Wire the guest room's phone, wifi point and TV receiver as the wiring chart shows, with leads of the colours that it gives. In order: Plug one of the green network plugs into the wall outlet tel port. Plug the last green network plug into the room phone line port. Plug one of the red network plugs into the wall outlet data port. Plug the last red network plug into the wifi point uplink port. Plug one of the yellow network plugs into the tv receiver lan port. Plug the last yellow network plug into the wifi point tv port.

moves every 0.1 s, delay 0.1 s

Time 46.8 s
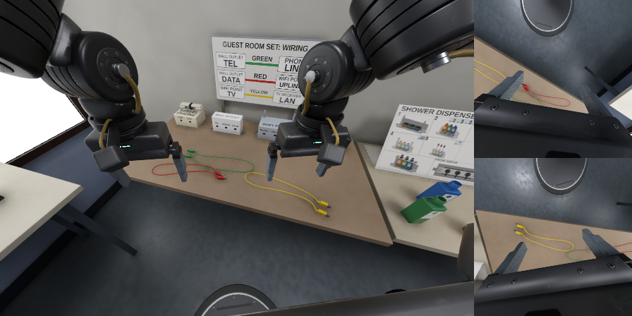C544 R534573309500600500401500488110e596499313 L457570303500600500401500488110e397490284

hold
R500498500 L500498500
R500495500e500495500 L500495500e500495500
R500489500e500489500 L500489500e500489500
R500484500e500483501 L500484499e500483501
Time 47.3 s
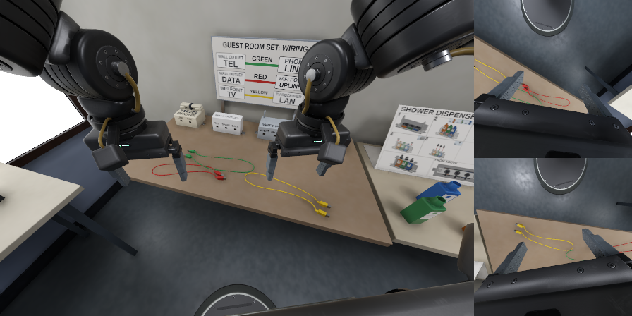C544 R534572309500600500401500488110e596499313 L457569303500600500401500488110e397489284

R500480499e500479500 L500480499e500479500
R500475499e500477499 L500475500e500477499
R500472500e500475498 L500472500e500476497
R500475500e500477499 L500475500e500477498
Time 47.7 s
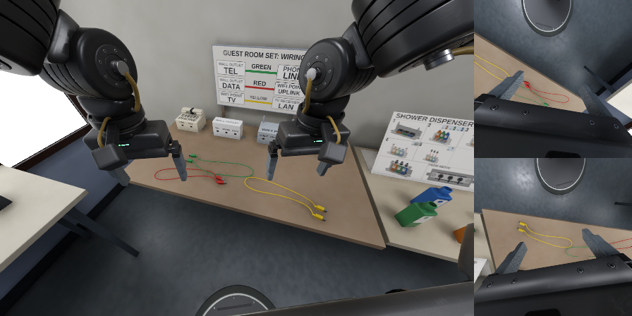C544 R534571309500600500401500488110e596498313 L457568303500600500401500488110e397489284

R500478500e500478500 L500478500e500478500
R500479500e500478500 L500478500e500478501
R500478500e500478500 L500478500e500478500
R500478500e500478500 L500478500e500478500
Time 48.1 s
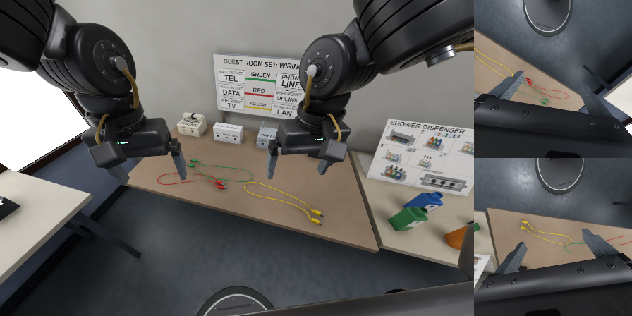C544 R534571309500600500401500488110e596498312 L457568303500600500401500488110e397489284

R500476500e500477500 L500477500e500477500
R500476499e500477500 L500477499e500477500
R500479499e500478501 L500479499e500478500
R500479500e500478500 L500478500e500478500
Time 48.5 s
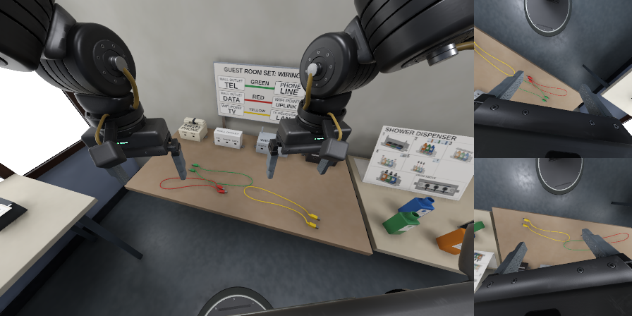C544 R534571309500600500401500488110e596498313 L457568303500600500401500488110e397489284

R500478500e500478500 L500478500e500478500
R500478500e500478500 L500478500e500478500
R500479500e500479501 L500478500e500478501
R500478500e500478500 L500478500e500478501
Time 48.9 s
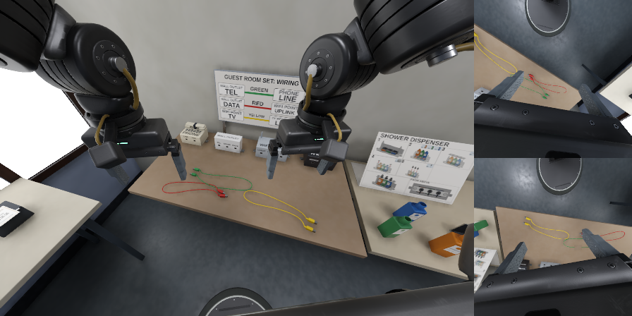C544 R534571309500600500401500488110e596498313 L457568303500600500401500488110e397489284

R500478500e500478500 L500478500e500478500
R500478500e500478500 L500478500e500478500
R500477500e500478500 L500477500e500478500
R500479500e500478500 L500479500e500479501
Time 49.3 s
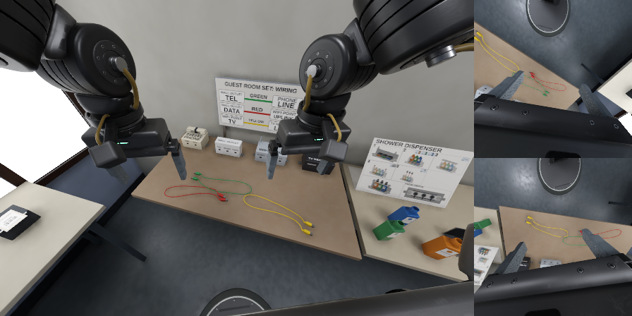C544 R534571309500600500401500488110e596498313 L457568303500600500401500488110e397489284

R500482500e499480502 L500482500e500480502
R500488499e499485503 L500488499e500484503
R500494500 L500494500
hold
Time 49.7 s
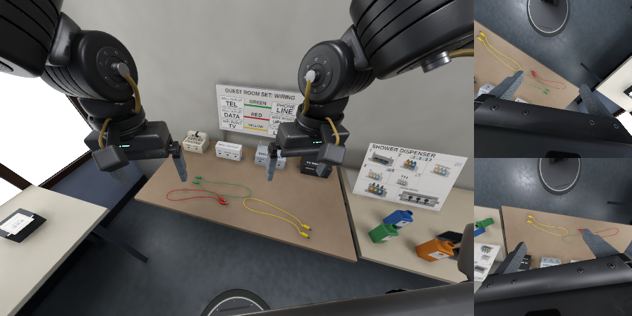C544 R534573309500600500401500488110e596499314 L457570303500600500401500488110e397490285

hold
hold
hold
B501500501
B508500504
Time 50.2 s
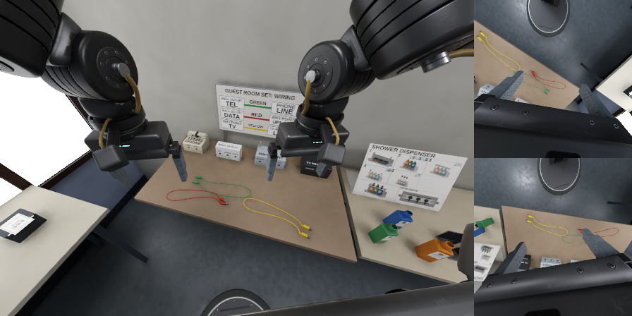C544 R534572309500600500401500488110e596499313 L457570303500600500401500488110e397490284

L500500500 B520500509
B533500515
B544501522
R497502508 B554501527
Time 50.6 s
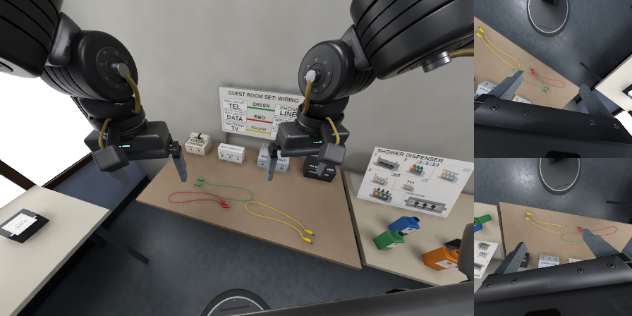C544 R534572310500600501401500488110e594499319 L457569303500600501401500488110e395490288

B562502529
B564502530
B564502531
B561502528
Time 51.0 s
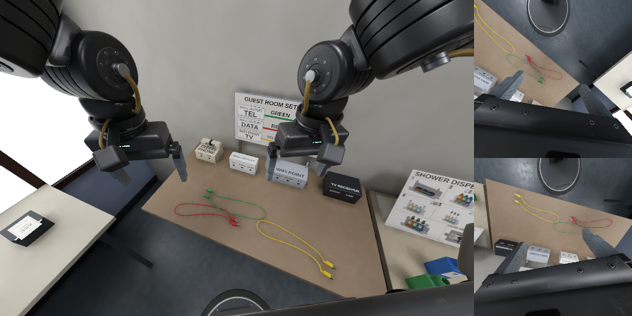C544 R533573309500600500401500488110e594499317 L457570303500600500401500488110e395490286

B555501525
L500499497 B548501522
B538501518
R501499497 B525500512
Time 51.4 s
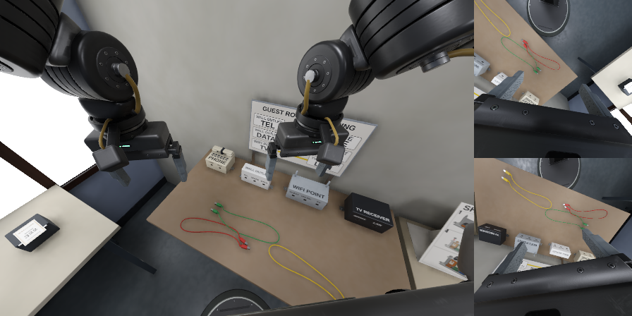C545 R534573309500600500401500488110e595499314 L457570303500600500401500488110e396490284

B512500504
B503500495
B499500483
B499500467
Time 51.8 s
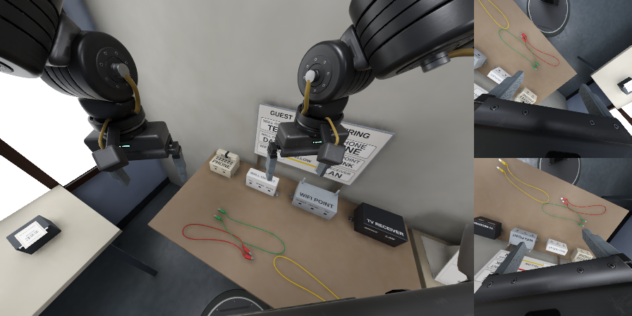C544 R534572309500600500401500488110e597499312 L457570303500600500401500488110e398490285

L503500501 B500500454
R502501504 B500500442
B500500434
R502500500 B501500428
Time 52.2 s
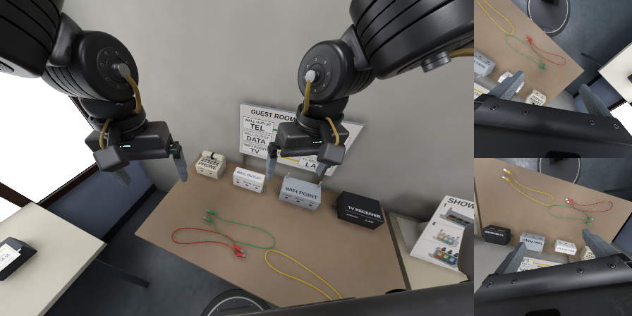C544 R534572309500600500401500488110e599499310 L457570303500600500401500488110e399490287

R502499496 B501500424
B500500424
L501499499 B500500426
B500500430
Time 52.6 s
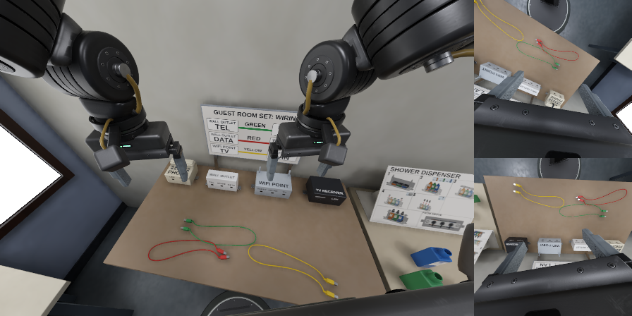C544 R534572309500600500401500488110e599499311 L457570303500600500401500488110e399490288

L499500501 B501500438
R499500501 B501500450
B500500461
L498500499 B500500474
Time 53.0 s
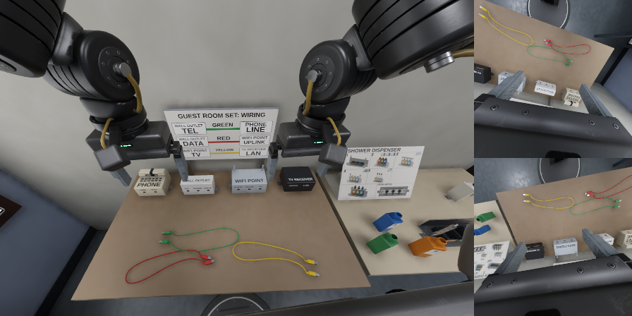C544 R534572309500600500401500488110e597499312 L457570303500600500401500488110e397490285

B500500488
R497500499 L497500498
hold
hold
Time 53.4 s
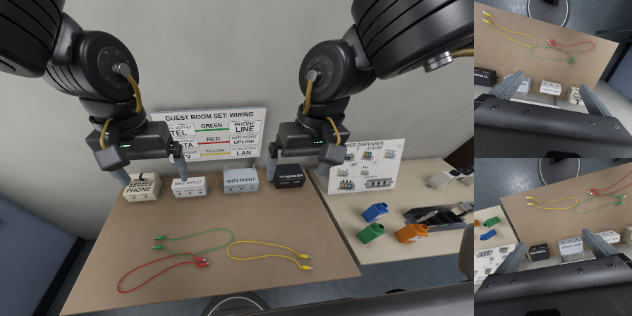C544 R534572309500600500401500488110e596499314 L457570303500600500401500488110e396490284

hold
hold
hold
hold
